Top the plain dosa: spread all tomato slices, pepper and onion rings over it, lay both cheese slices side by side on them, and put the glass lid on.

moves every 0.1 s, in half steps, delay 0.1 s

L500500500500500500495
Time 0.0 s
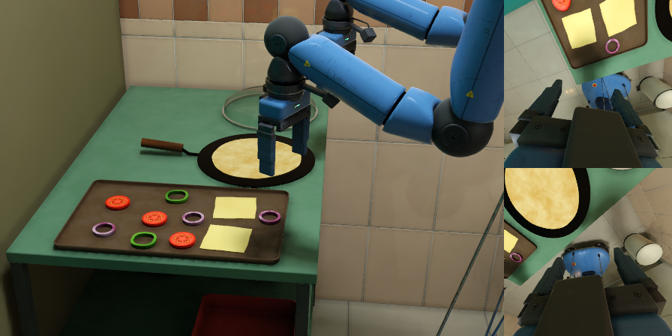C527 R547648644500600500560500580094e618604612 L514648548500600500560500580094e582614514

R500494511 L491500497501500501500
R500488528 L479500493503500506484
R501480548 L459500488
R500472566 L440502481500500500487
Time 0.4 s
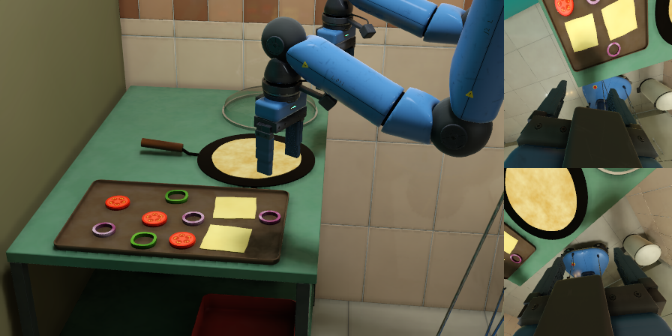C527 R547646649500600500560500580094e618603614 L511648547498600501560500580078e581614514

R497468578 L426502476497500497500
R497468583 L416504474497500497500
R498468579 L412504473
R498470571 L413502472500500500500
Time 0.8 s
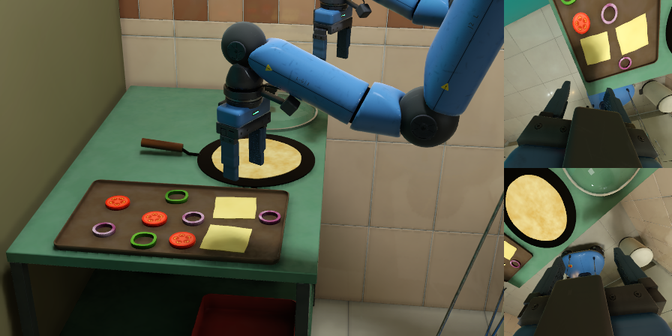C527 R546639666500600500560500580094e613598623 L493649542500600500560500580065e569611517

R501474557 L419500472
R502480541 L427500474
R500488523 L442502480
R500496508 L457500487
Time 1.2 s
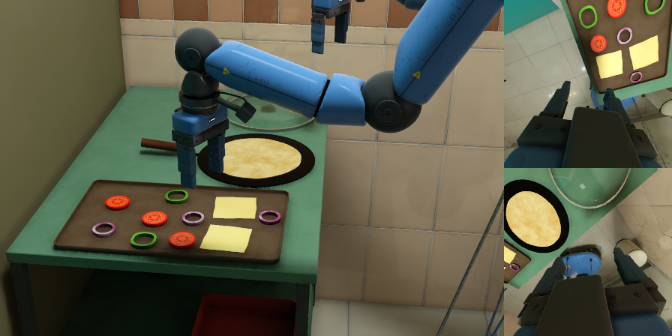C527 R546634678500600500560500580094e609591631 L475650536500600500560500580065e551604518

L476500493
L491500497
hold
hold
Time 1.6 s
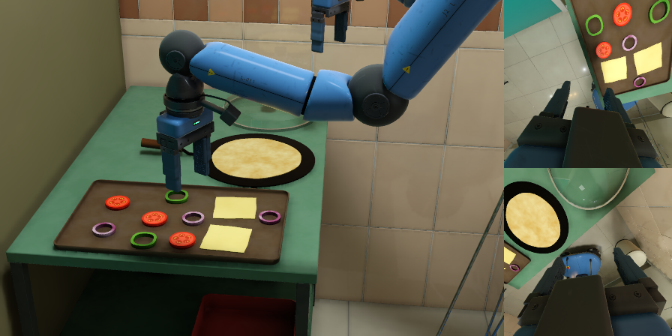C527 R546634678500600500560500580094e609591631 L471650535500600500560500580065e549602518

hold
B501499500
B505498500
B511495500
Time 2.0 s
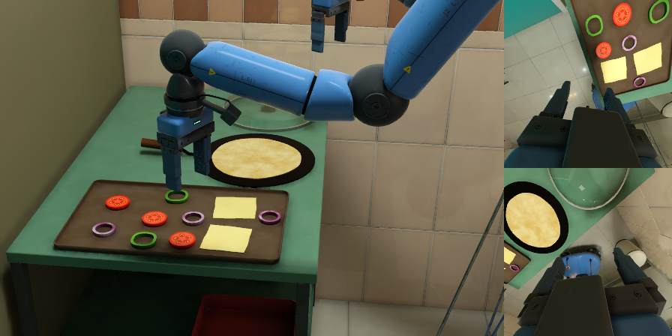C527 R546634678500600500560500580094e609591632 L471649535500600500560500580065e548602519

B516493501
B520491501
B524489501
B527487500
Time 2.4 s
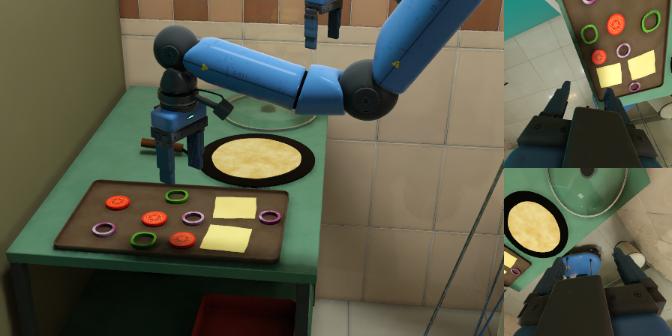C527 R542634685500600500560500580094e605591637 L467650542500600500560500580065e545602524

B529486501
R501498501 B530486501
B530486501
B529487501
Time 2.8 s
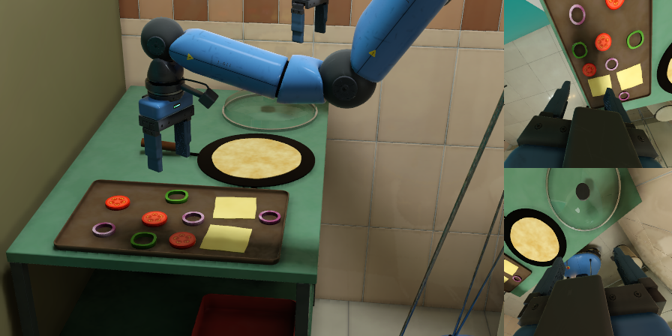C527 R534634700500600500559500580094e597591653 L459650556500600500559500580065e537602539

B528487501
B526488500
B523489500
B519491501
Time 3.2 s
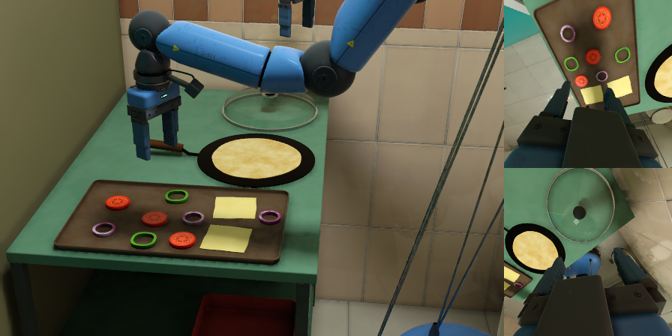C527 R527634711500600500559500581094e590591664 L453650567500600500559500581065e531602551

B515493501
B510495500
B505498500
hold
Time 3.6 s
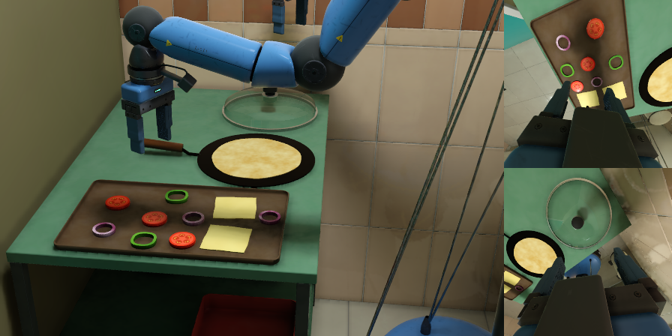C527 R524634716500600500559500581094e588591669 L450650572500600500559500581065e528602555

hold
hold
hold
hold
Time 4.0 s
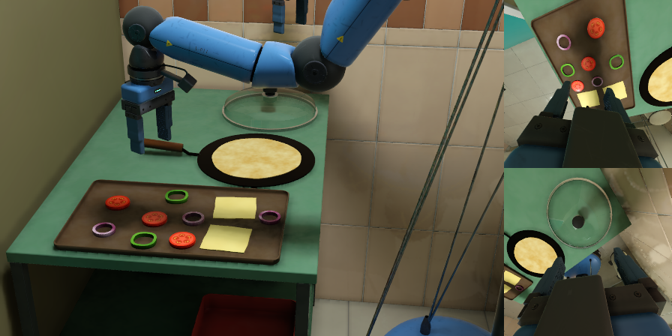C527 R525634715500600500559500581094e588591669 L451650571500600500559500581065e528602555

hold
R500504500 L500504500
R501514499e500516500 L501514499e500516500
R501528499e500532500 L501528499e500532500
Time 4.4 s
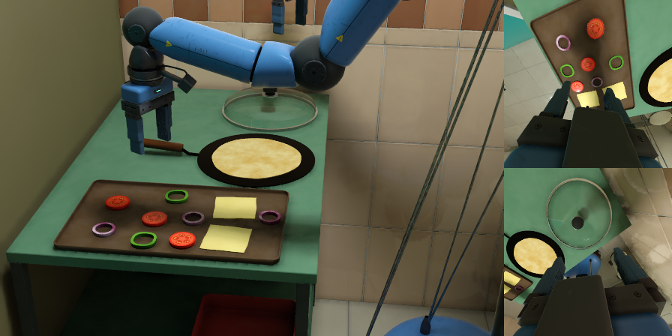C527 R524636716500600500559500581094e588592669 L451651571500600500559500581065e528604555

R501540499e500540500 L500542500e500540500
R499550501e501540499 L499550501e500540500
R499548501e500540500 L500546500e500540500
R500538500e500540500 L500538500e500540500
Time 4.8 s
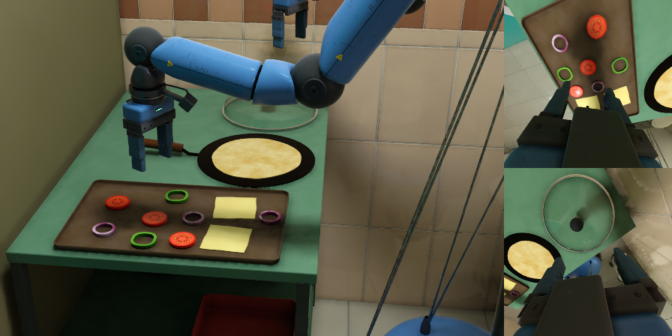C527 R524645715500600500559500581094e588599669 L451661571500600500559500581065e528610555

R501538499e500540500 L501538499e500540500
R501538499e500540500 L501538499e500540500
R500538500e500540500 L500538500e500540500
R500538500e500540500 L500538500e500540500
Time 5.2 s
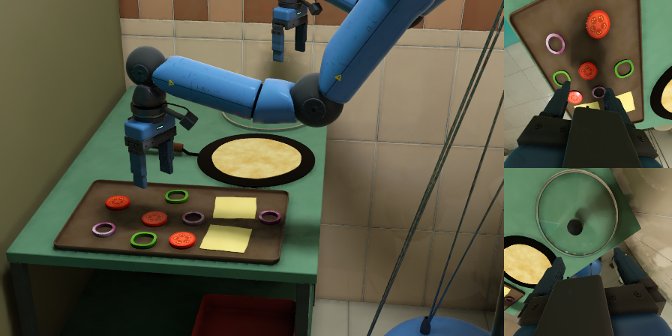C527 R524655715500600500559500581094e588610669 L451670571500600500559500581065e528622555

R500538500e500540500 L500538500e500540500
R500534500e500540500 L500534500e500540500
R500522500e499536501 L500524500e499536501
R501508499
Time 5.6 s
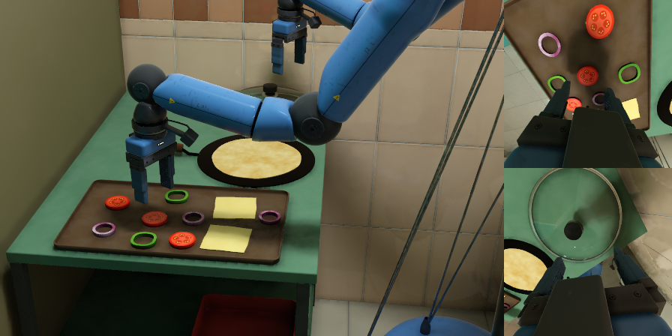C527 R524662715500600500559500581094e588619669 L451678571500600500559500581065e528630555

hold
hold
hold
hold
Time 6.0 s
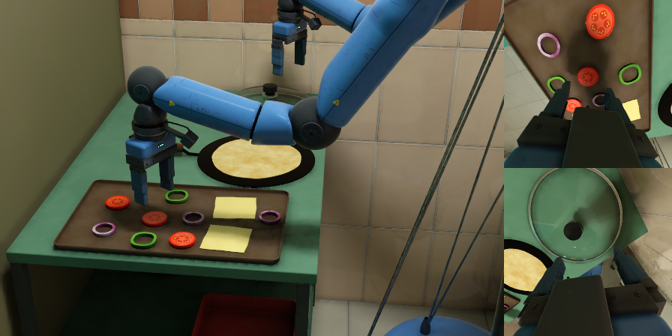C527 R524662715500600500559500581094e588619669 L450678571500600500559500581065e528631555

L500518500
L499532501
L497534500
R500500500 L496530501
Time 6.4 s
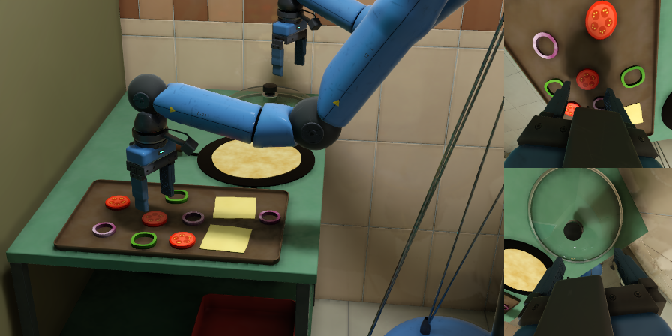C527 R524662715500600500559500581094e588619669 L450683571500600500559500581065e528631555

L499522501
L500512500
hold
hold
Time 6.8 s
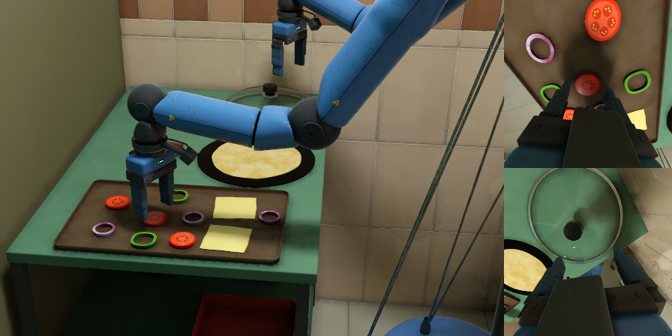C527 R524662715500600500559500581094e588619669 L450687572500600500559500581065e528631555

hold
hold
hold
L501500499
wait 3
L500502500
L500506500
L500510500
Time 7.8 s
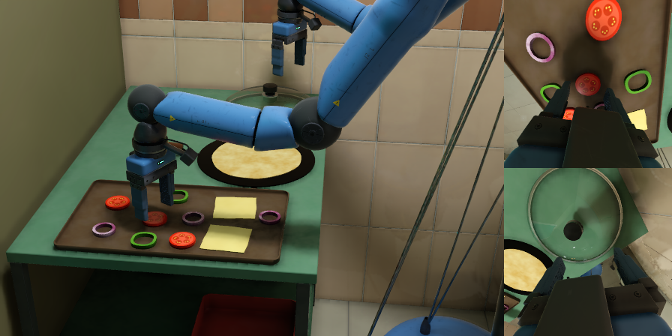C527 R524662715500600500559500581094e588619669 L450687571500600500559500581065e528631555

L500512500
L500510500
L500510500
L501510499
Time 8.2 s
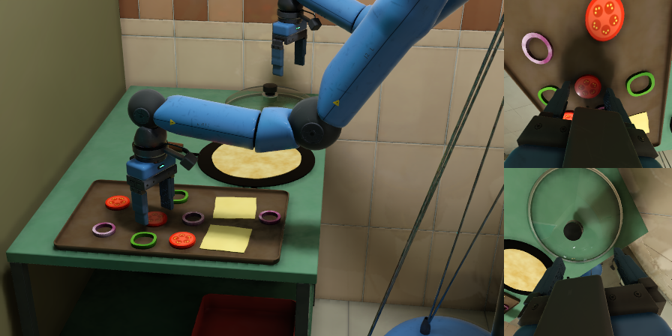C527 R524662715500600500559500581094e588619669 L450690571500600500559500581065e528631555

L501510499
L500510500
L500510500
L500510500
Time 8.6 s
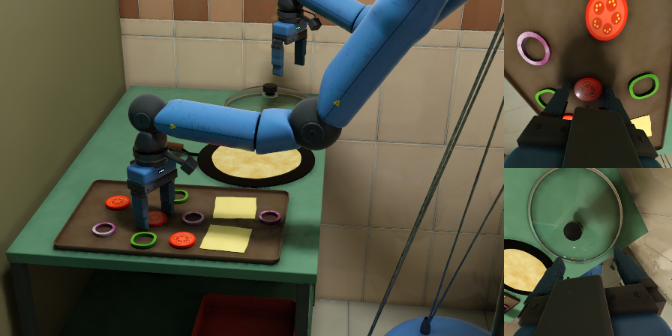C527 R524662715500600500559500581094e588619669 L450692571500600500559500581065e528631555

L500512500
L500512500
L500500500
hold
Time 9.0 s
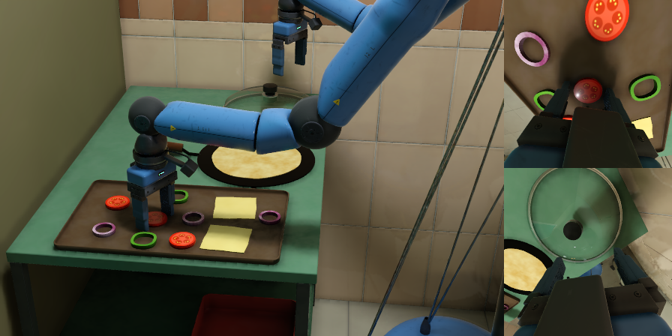C527 R525662715500600500559500581094e588619669 L450693571500600500559500581065e528630555

hold
hold
hold
L501500499
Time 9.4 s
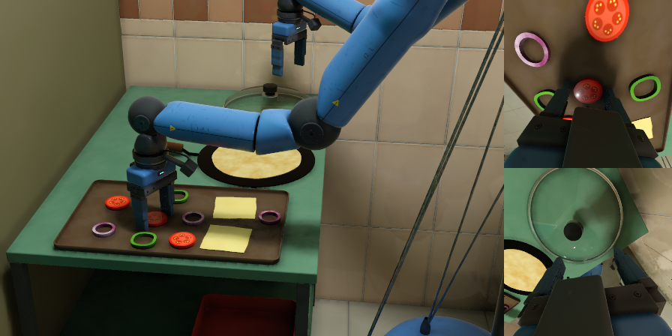C527 R524662715500600500559500581094e588619669 L450693571500600500559500581065e528631555

hold
hold
L500498500500500500482
hold
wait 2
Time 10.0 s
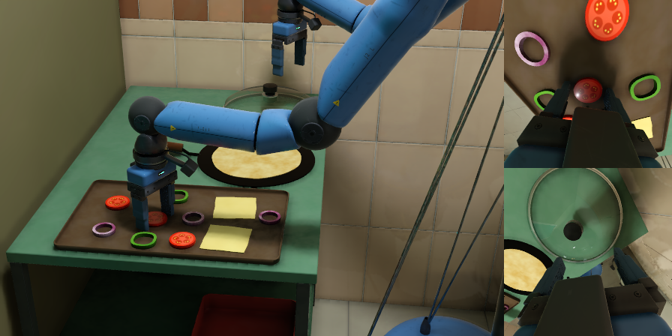C527 R524662715500600500559500581094e588619669 L450693571500600500559500581064e528631555

hold
hold
L501494499
L501478499
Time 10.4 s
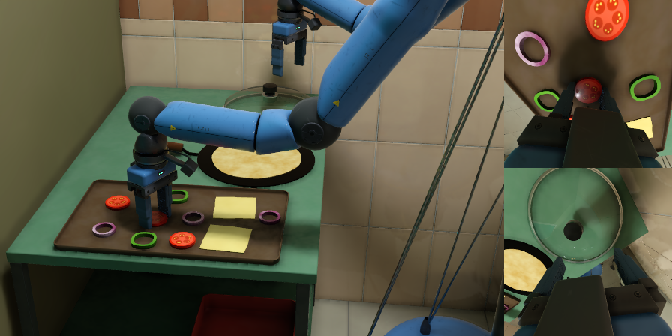C527 R524662715500600500559500581094e588619669 L450693571500600500559500581048e528631555

L500464500
L500460500
L500466500
L500482500
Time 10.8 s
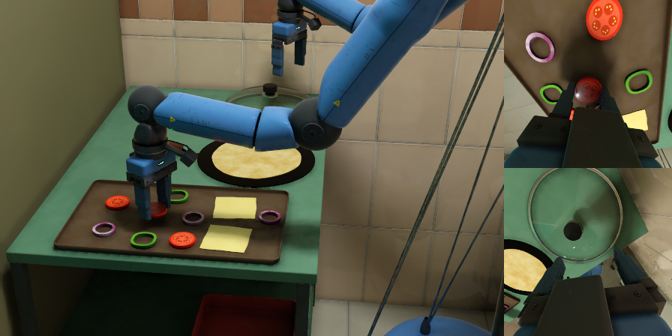C527 R524662715500600500559500581094e588619669 L450685571500600500559500581048e528631555

L500494500
hold
hold
L516496515
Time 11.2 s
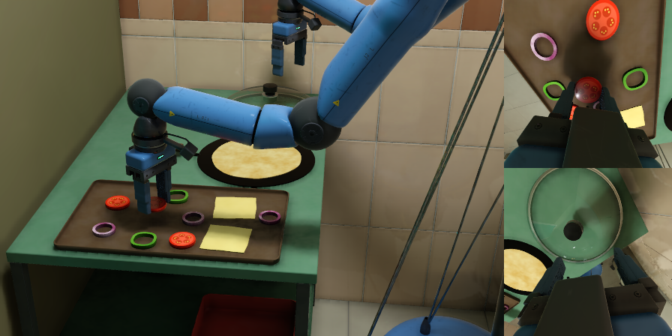C527 R524662715500600500559500581094e588619669 L450684571500600500559500581048e528631555

L532490533
L546488550
L560488561
L568488568
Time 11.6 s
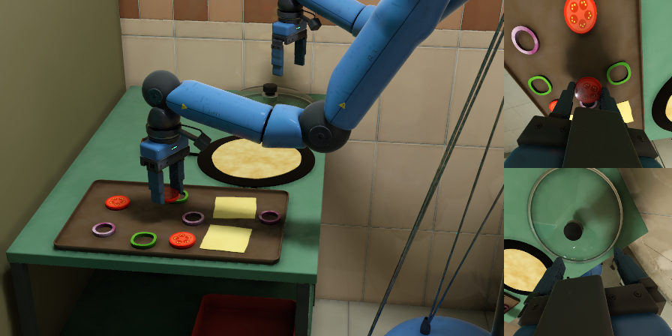C527 R524662715500600500559500581094e588619669 L460682582500600500559500581048e535634558

L568490571
L568492571
L568496571
L568498571
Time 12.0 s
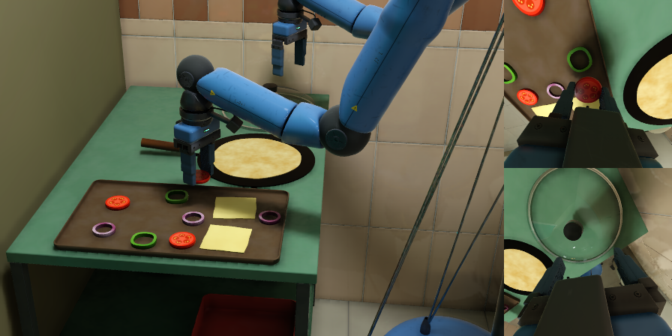C527 R524662715500600500559500581094e588619669 L475680598499600500559501581048e544637561

L566498573
L568500571
L568504571500500497500
L566512570
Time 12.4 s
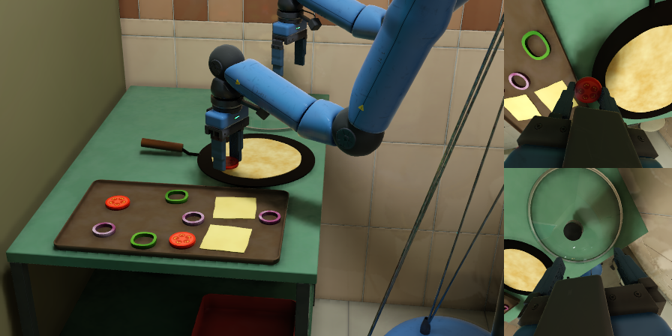C527 R524662715500600500559500581094e588619669 L488680612500600500559501581048e549638564

L562520566
L549534550
L532542533
L516540515
